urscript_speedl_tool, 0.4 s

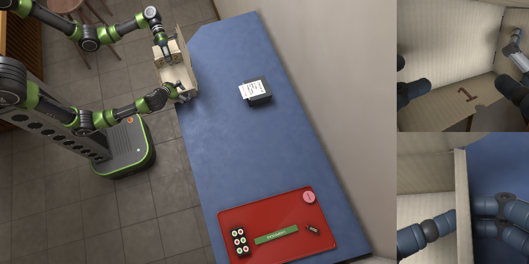R -150 1097 619, 68 69 23, 32 -1 -95, 4, tips 0 -9 126, 12 13 129, -12 12 129. L -242 1038 777, 22 79 -57, 24 -61 -76, 72, tips 0 39 138, 12 -61 139, -12 -38 139. Base. Camera 1137, -8 93 34, 100 9 0

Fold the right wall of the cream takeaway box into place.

speedl(in_tool([0.001, 0.007, -0.010, 0.00, 0.03, 0.00]), a=5) # right
rq_move(254) # right
set_thumb([0.000, 0.000, 0.002]) # right
set_index([0.000, -0.003, 0.001]) # right
set_middle([0.000, 0.001, 0.002]) # right
speedl(in_tool([-0.015, -0.018, 0.027, -0.15, -0.11, -0.05]), a=5) # left
rq_move(129) # left
set_thumb([0.000, 0.000, 0.000]) # left
set_index([0.000, 0.044, 0.001]) # left
set_middle([0.000, 0.000, 0.000]) # left
set_base([0.000, 0.000, 0.000])
